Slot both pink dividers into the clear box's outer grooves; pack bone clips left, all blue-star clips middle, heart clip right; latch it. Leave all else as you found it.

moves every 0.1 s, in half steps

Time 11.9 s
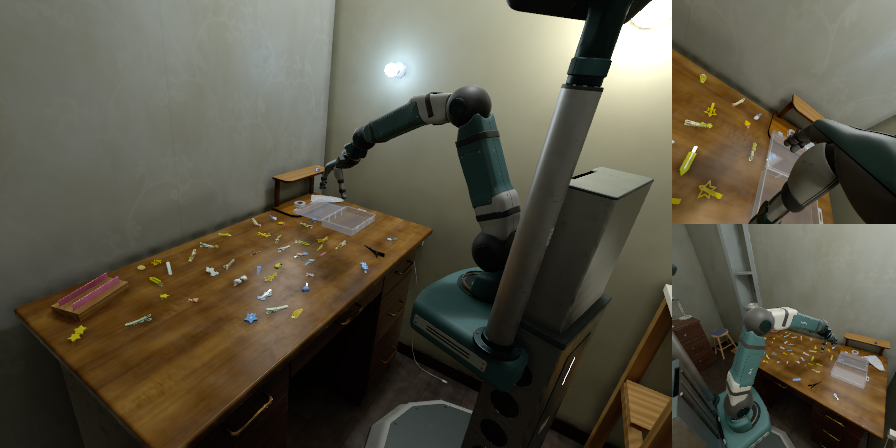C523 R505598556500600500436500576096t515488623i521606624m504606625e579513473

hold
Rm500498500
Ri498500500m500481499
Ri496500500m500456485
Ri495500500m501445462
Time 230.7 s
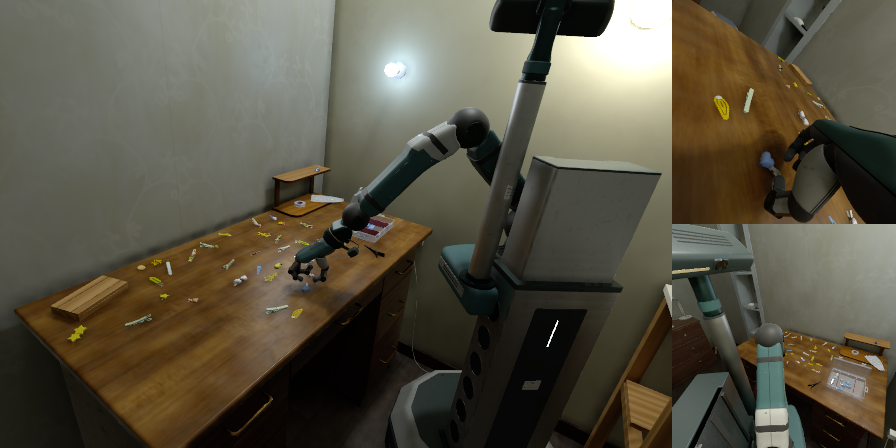C523 R492640471497600500400497492014t517527606i517567608m506544574e585525482

R496524495
R499520498500500500500
R500512500
R500508500
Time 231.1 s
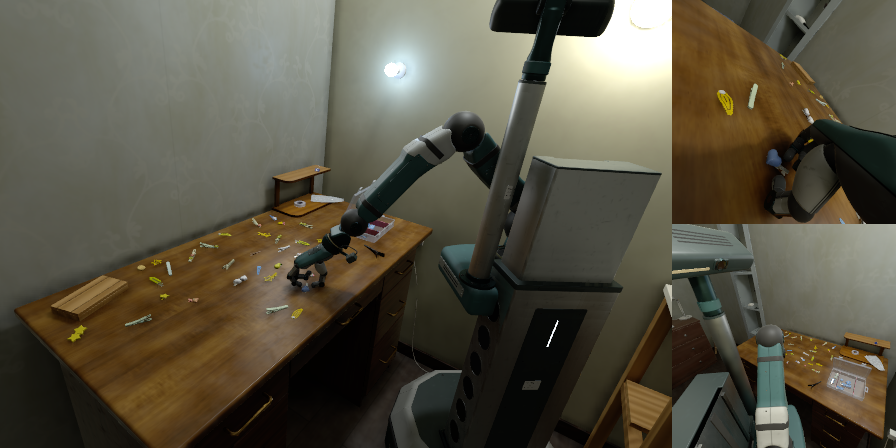C523 R491643471497600500400497492014t517527606i517567608m506544574e582528481

hold
hold
Rt501505500i501495500
hold
Ri500495500
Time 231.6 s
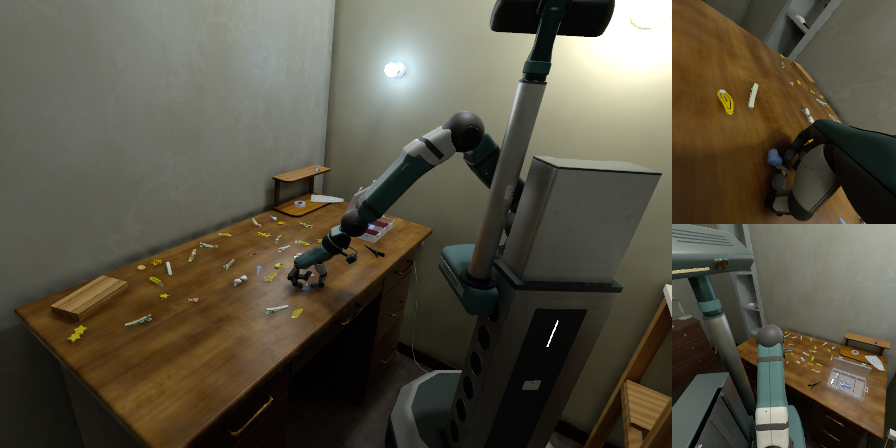C523 R491644471497600500400497492009t518530606i518564608m506544574e582528481

Ri500495500
Ri500495500
Rt500502500i501495500
Rt500503500i501495500
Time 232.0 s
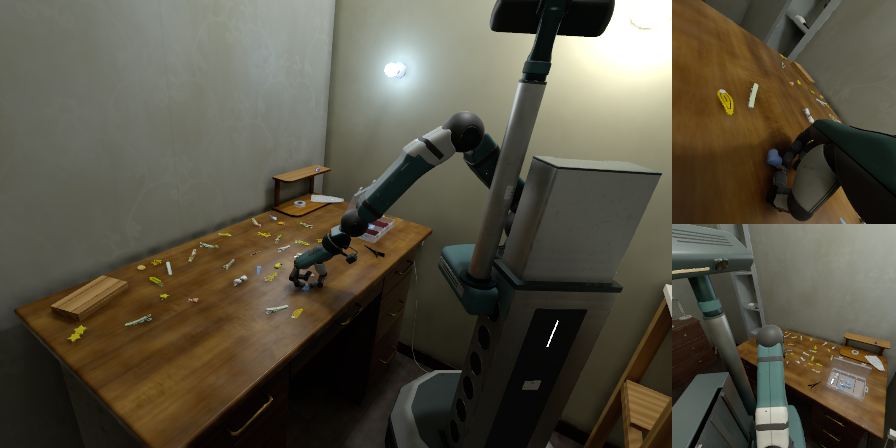C523 R491644471497600500400497492004t518532606i518558608m506544574e582528481

Rt500504500i501495500
Rt500504500i500495500
Ri500496500
Rt500498500i499500500
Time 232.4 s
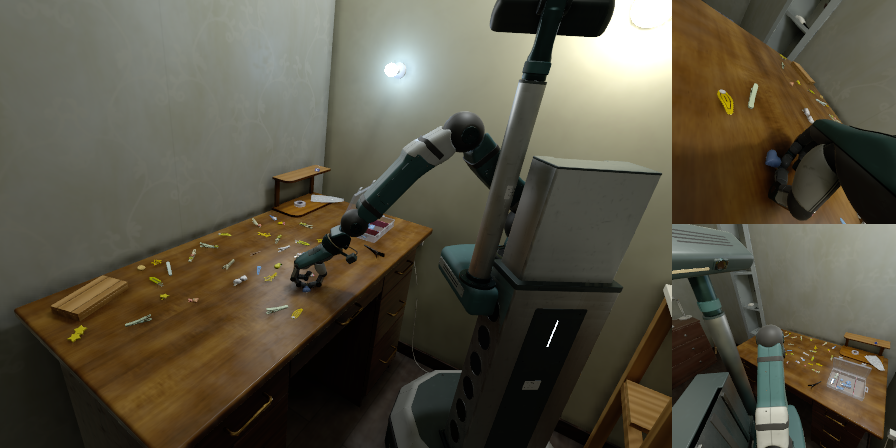C523 R491643470497600500400497492000t518536606i519553608m506544574e582528481

Rt500500499i500499499m500500499
Rt500503498i501497498m500500497
hold
Rt500504499i500496499m500500497
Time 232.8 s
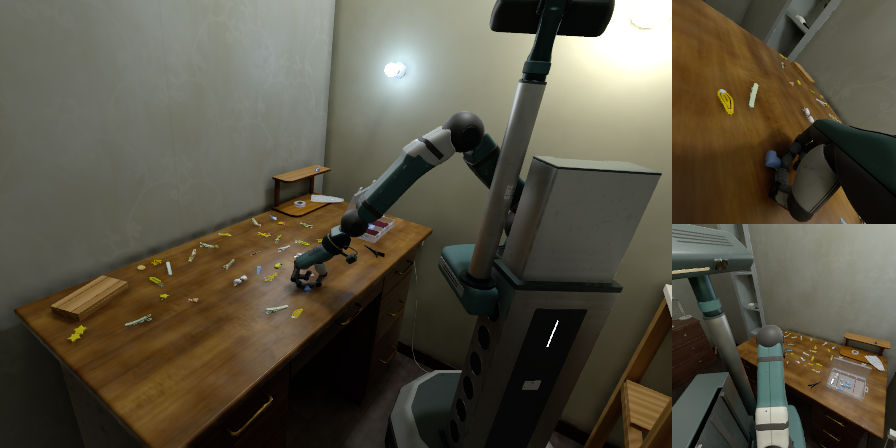C523 R491644471497600500400497492000t518536605i519553607m506544572e582528481

R500496500m500500497
R500490500m500500497
R500482500t501504498i501496498m500500497
R500474500t501505498m500500497
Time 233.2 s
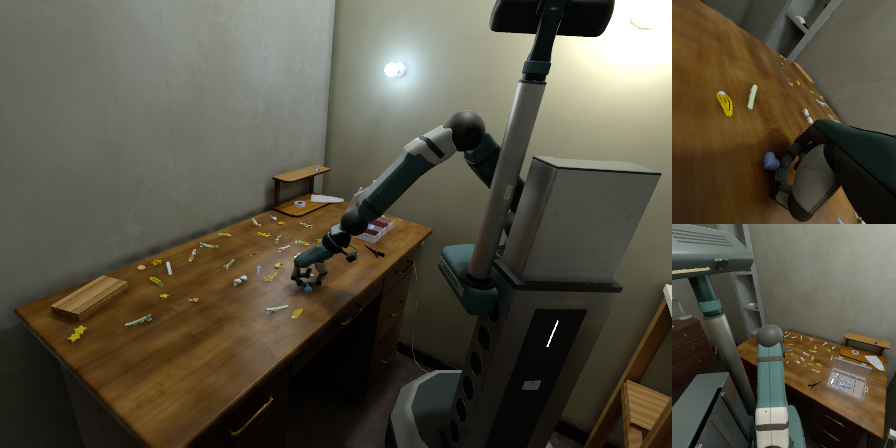C523 R491642471497600500400497492000t518536606i519552608m506544568e583527481

R500466500
R501464502m500500497
R500468500
R500476500
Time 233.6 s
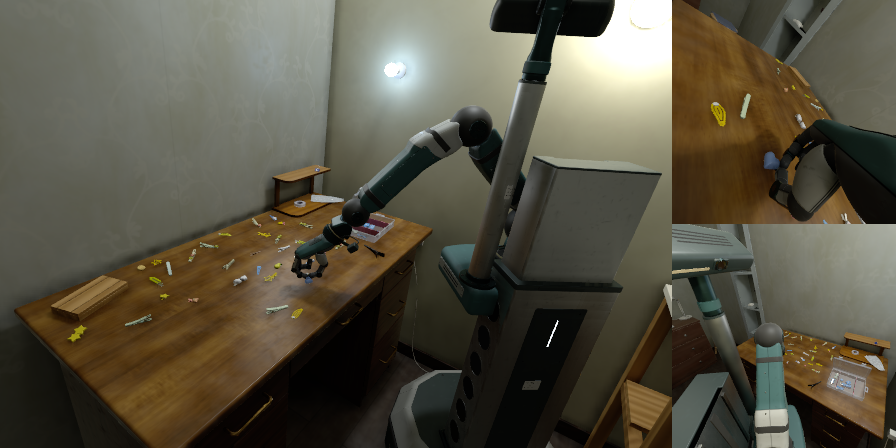C523 R491635471497600500400497492000t518536606i519552608m507544565e586524481

Rm500501498
hold
hold
R513496521500502500500
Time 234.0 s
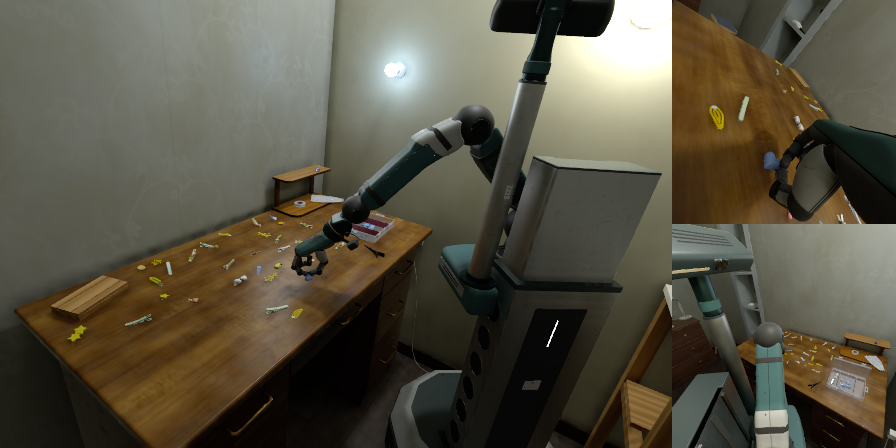C523 R491634471497600500400497492000t518536606i519552608m507545563e587523482

R525490545503504500500
R538486573504508499500
R547484589504510499500
R553486599507512499500
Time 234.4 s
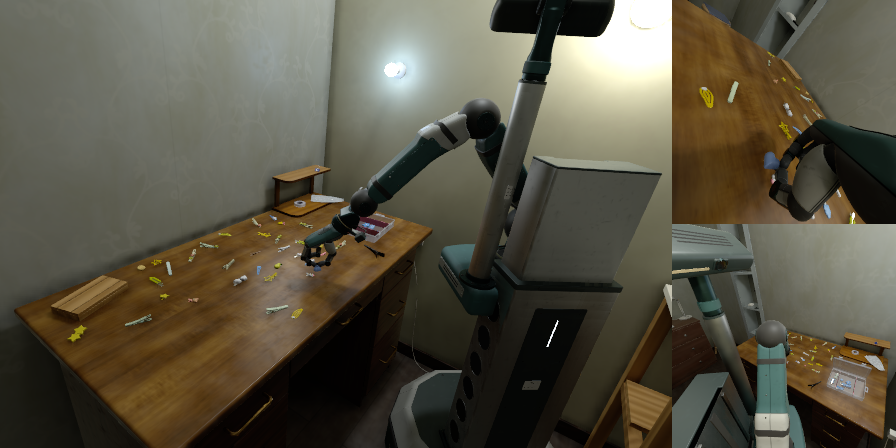C523 R498631483497600503400497497000t518536606i519552608m507545563e592519486

R556490602507512499500
R558492603506514498500
R558494603506514498500
R560494604506514498500
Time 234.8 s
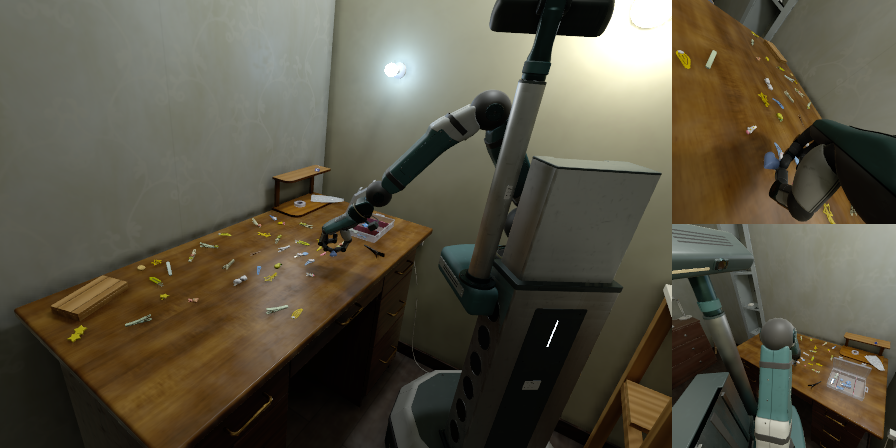C523 R510630503498600507400498507000t518536606i519552608m507545563e600514492

R560496604506516498500
R560496604506516498500
R560496604507516496500
R561496606506518495500
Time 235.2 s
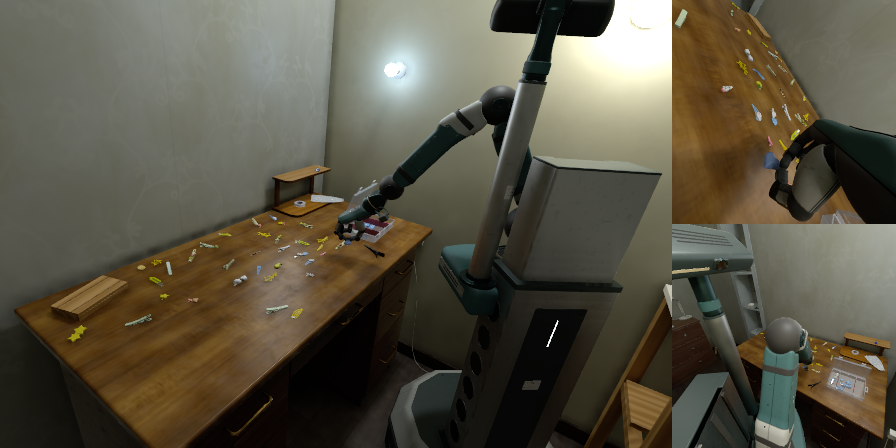C523 R522629524500599511402498518000t518536606i519552608m507545563e607511497

R561496606506518495500
R561496606505518496500
R561496606506518498500
R561496606505518496500
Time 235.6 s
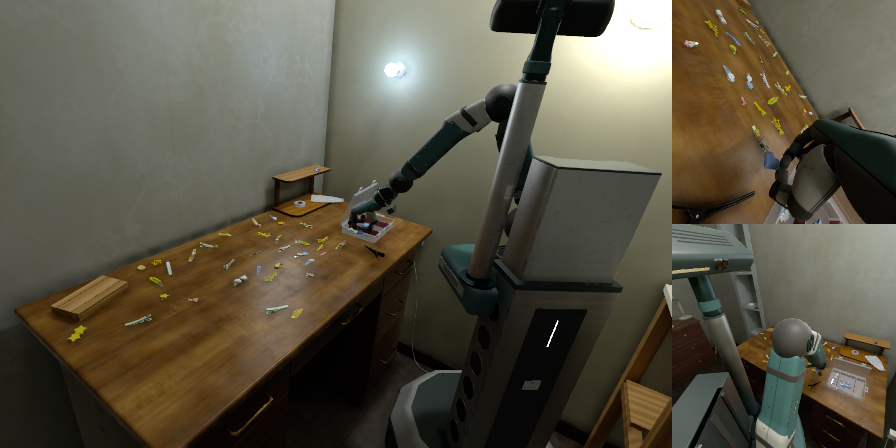C523 R534628544505599514405500531000t518536606i519552608m507545563e612510502

R563496604506518495500
R563496604505518496500
R563496604505518496500
R563496604505518496500
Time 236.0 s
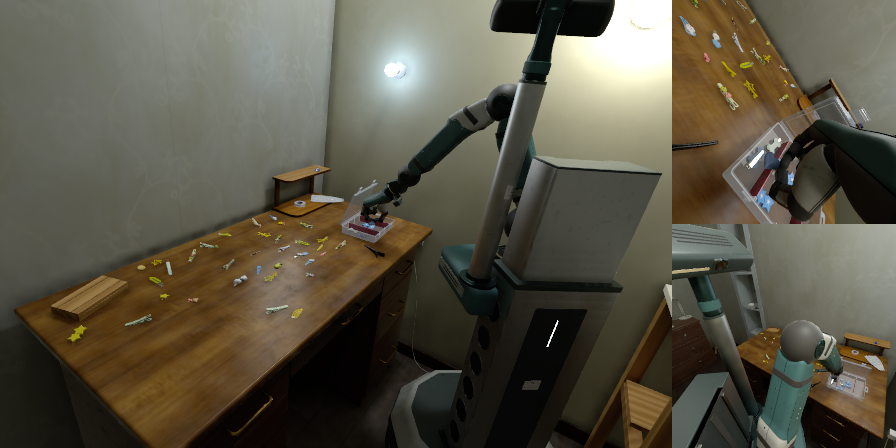C523 R546627564510598516410502543000t518536606i519552608m507545563e615510508

R562496607505518493500
R562498607505516493500
R557502604503516495500
R532520591505510496500
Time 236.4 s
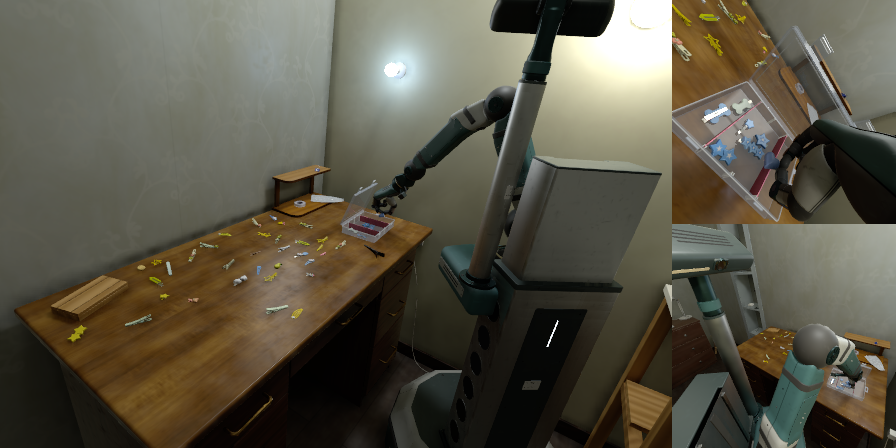C523 R557627585515597517415504553000t518536606i519552608m507545563e617512515

R504540576503506497500
R489550549
R487546524502500499500
R491532508
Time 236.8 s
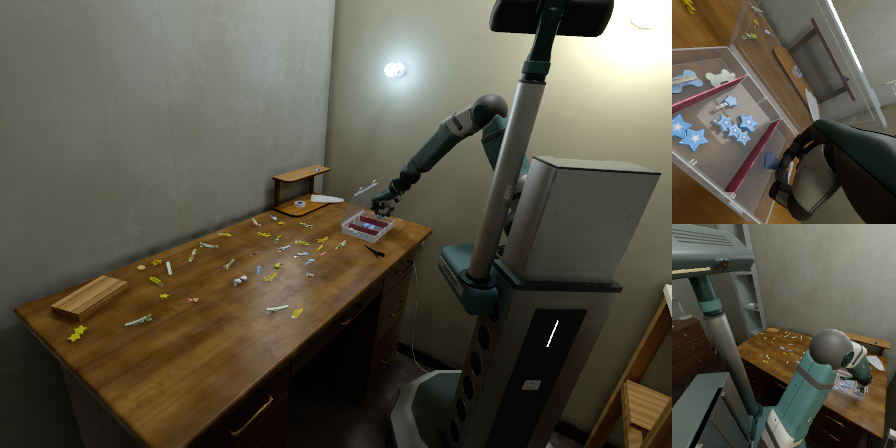C523 R557636595517597518417505555000t518536606i519552608m507545563e611519525

R494524502
R498516501
R499512498
hold
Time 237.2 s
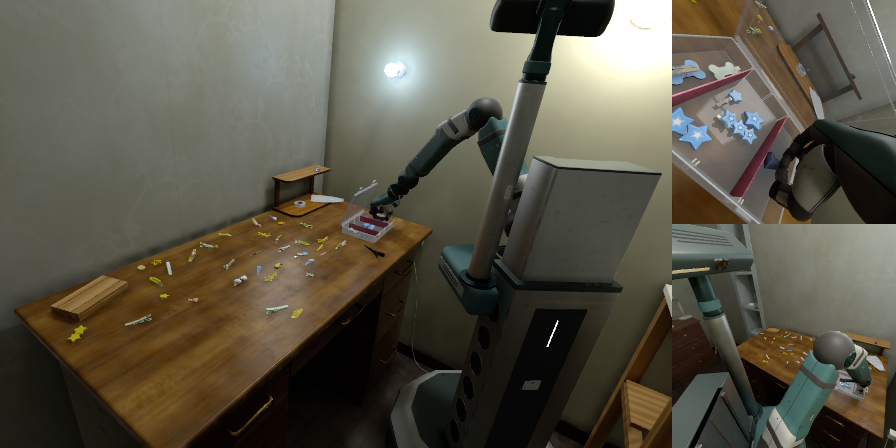C523 R556640596517597518417504555000t518536606i519552608m507545563e610521527

R498502501500500500500
hold
R500500500
Rt501503499
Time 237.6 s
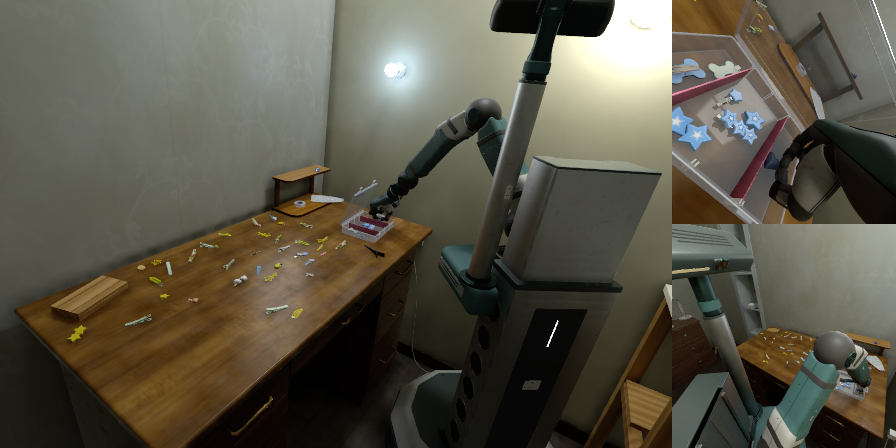C523 R556640596517597518416504555000t518536606i519552608m507545563e609521527

Rt500501499i500499499
Rt500499500i500501500
Rt500497500i500504500
Rt500494501i500506500
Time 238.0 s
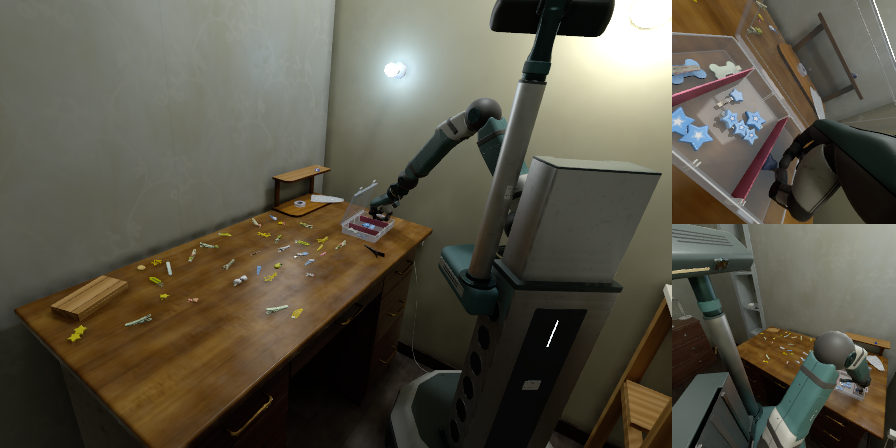C523 R556640596517597518416504555000t518535606i519553608m507545563e609521527

Rt499490501i498514500m500499505
Rt499493501i498511500m500499506
Rt499497500m500500506
Rm500500506
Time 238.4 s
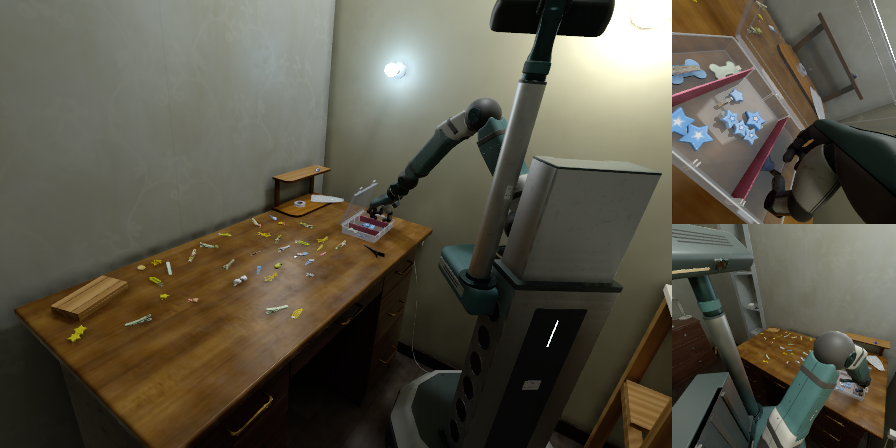C523 R556640596517597518416504555013t517527607i518566608m506544568e609521527

Rt500500499m500500505
hold
Rm500500502
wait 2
R500498500
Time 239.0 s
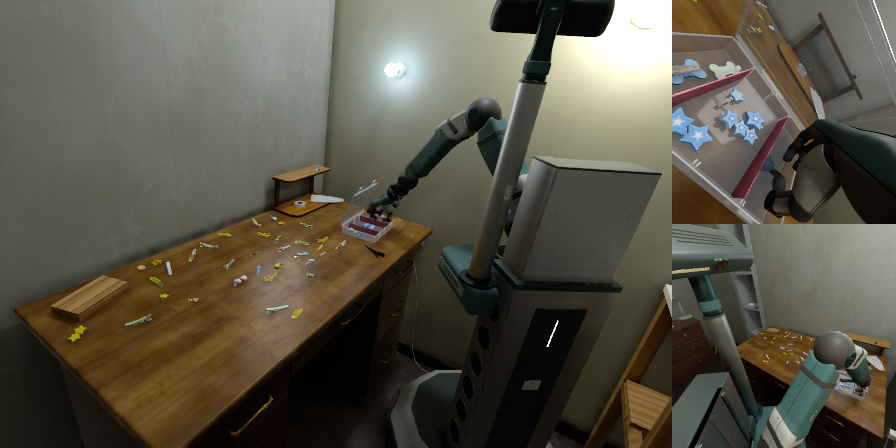C523 R556640596517597518416504555013t517527606i517566608m507544574e609521527

R502490499
R503482497
R509470495501500502500
R517458489503502503500
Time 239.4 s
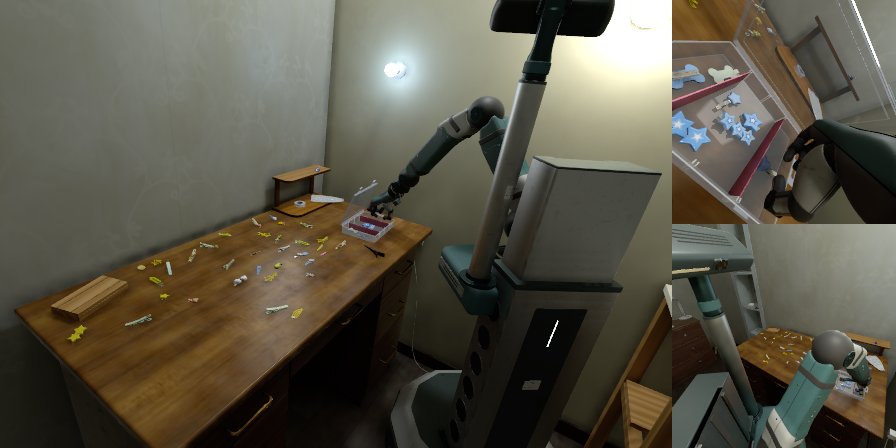C523 R557637595517597518417504555013t517527606i517566608m507544574e611519525

R532440476504504505500
R541426462505506509500
R531414456509506513500
R509412455511504517500
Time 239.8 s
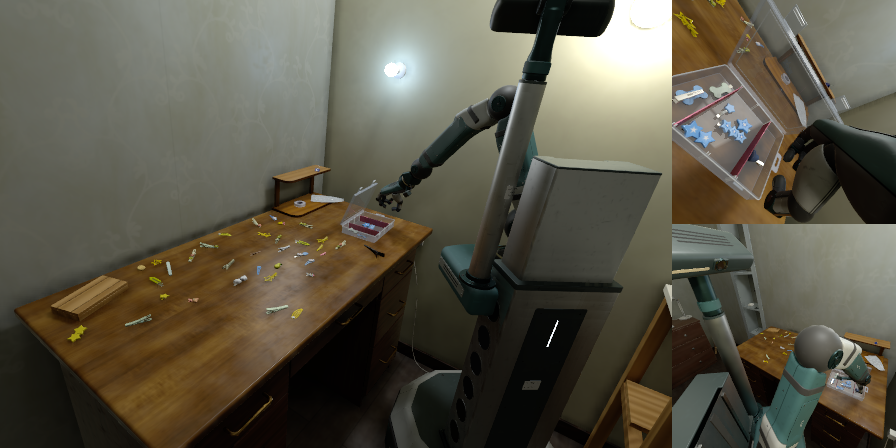C523 R563622589511597522419496558013t517527606i517566608m507544574e621510513

R478416461514498520500
R452424465515494521500
R431434472517490523500
R423440474516490525500
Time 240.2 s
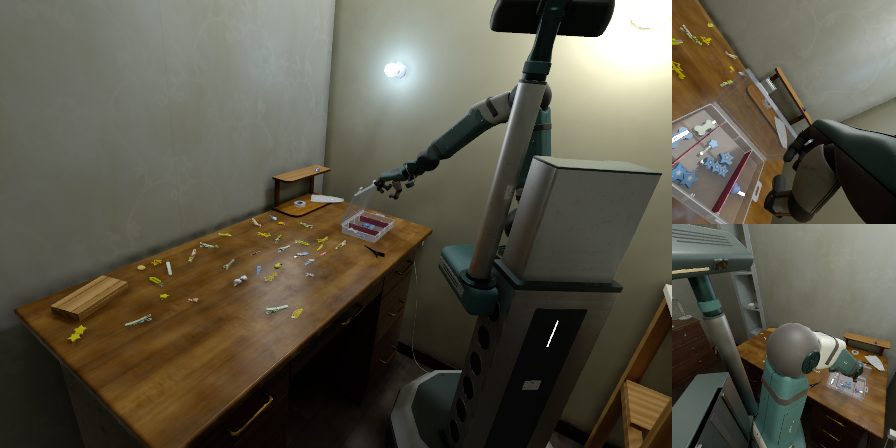C523 R554606582496594533419478554013t517527606i517566608m507544574e627506502

R422446477514490525500
R429452479511490522500
R446464483509492516500
R466478487506496510500
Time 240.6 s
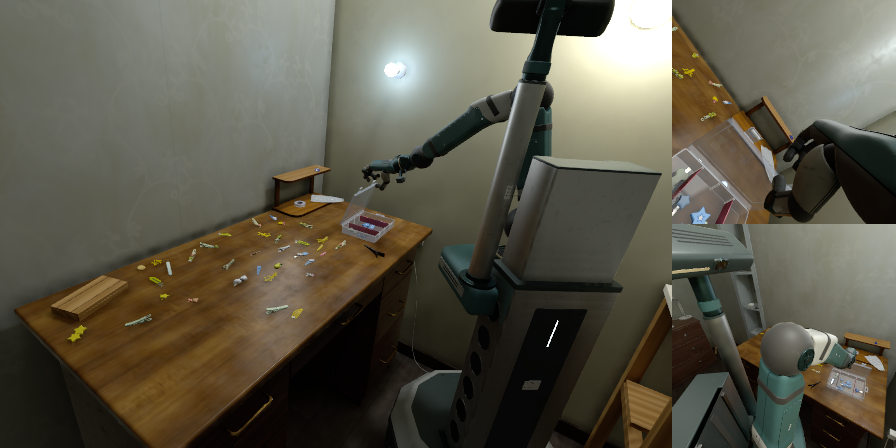C523 R540596579480589540420462546013t517527606i517566608m507544574e627506500

R481488493504498507500
R489494496
R493496498
R496498498501500502500
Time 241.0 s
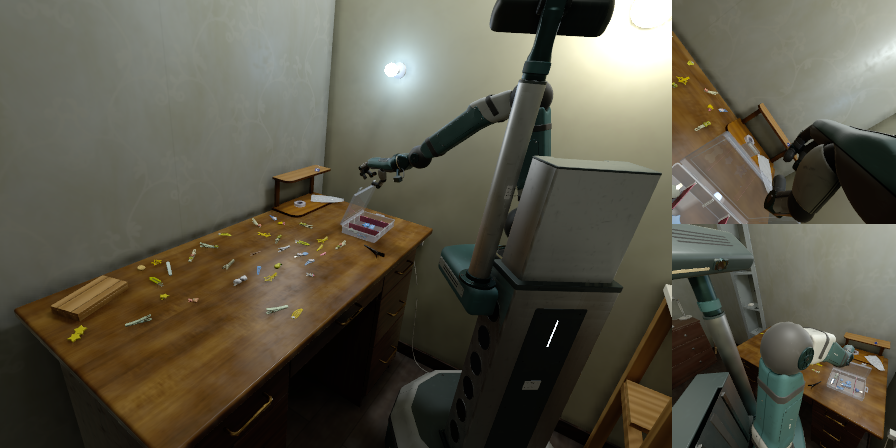C523 R537594578477588541421458545013t517527606i517566608m507544574e626506499

hold
R499500498500500500500
hold
hold
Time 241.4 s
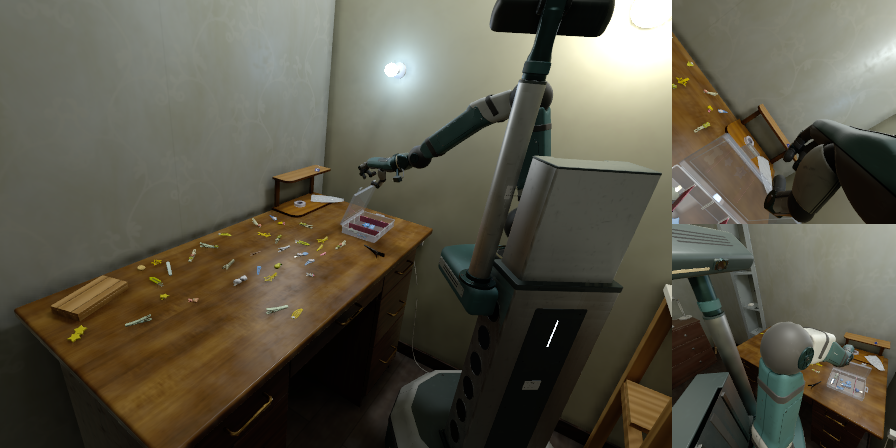C523 R537594577476588541421458544013t517527606i517566608m507544574e626506499

hold
Rt501498504i499504506m499500504
Rt501488514i499516515m499501521
Rt500474518i501530516m498522542
Rt498467512i504532509m498555545
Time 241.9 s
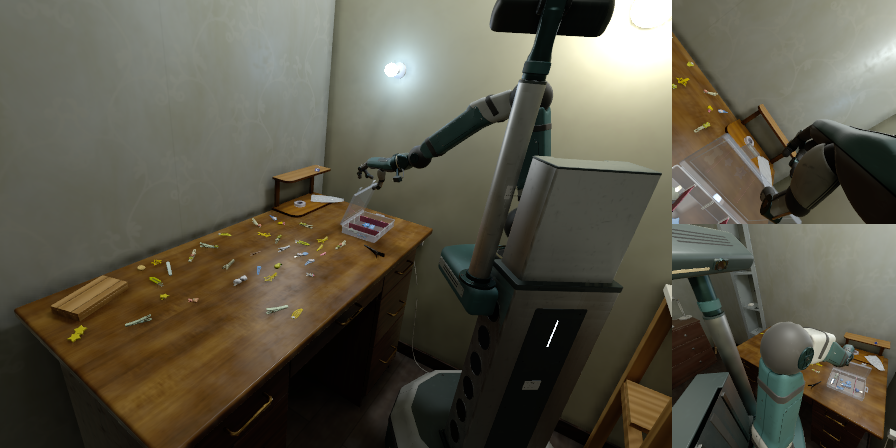C523 R537594577476588541421458544048t518509623i517591625m505553607e626506499

Rt499474504i505519502m499554529
Rt498486499i503509499m500540509
Rt499494498m500518499
Rt499497499m500508499
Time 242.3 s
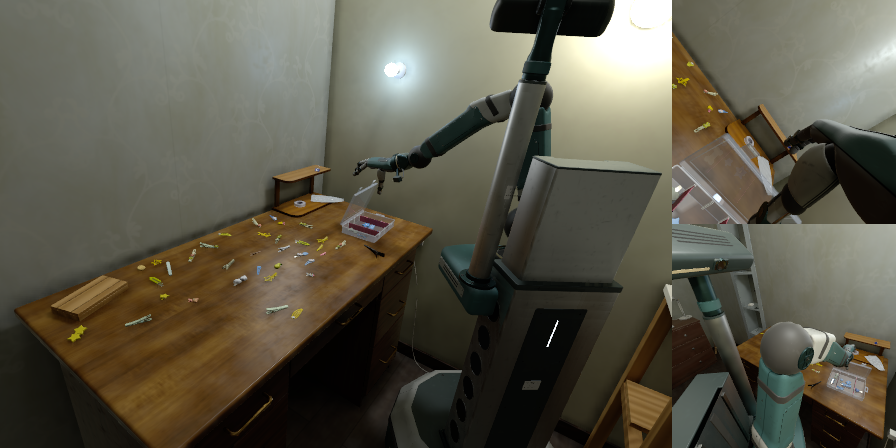C523 R537594577476588541421458544096t516489623i521605624m504604625e626506499

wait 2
Rm500501500
R500502500t500511501i500495501m500494500
R500510500t500517501i500489501m500488500
R500522500t500515501i500486501m500488500
